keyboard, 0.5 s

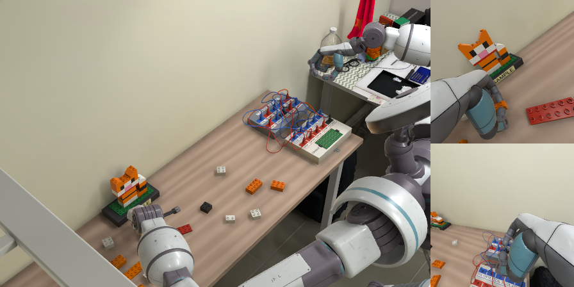R 384 1287 1744, -38 82 -43, -75 0 66, 7, tips 24 39 133, 26 78 135, 9 54 93. L -261 1547 1207, 5 100 4, 59 0 -80, 3, tips 24 -40 133, 27 -71 135, 9 -56 79. Camera 1560, -1 68 73, 100 1 0

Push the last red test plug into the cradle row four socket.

L> d1 f8 e2 x3 thumb -1 1 1
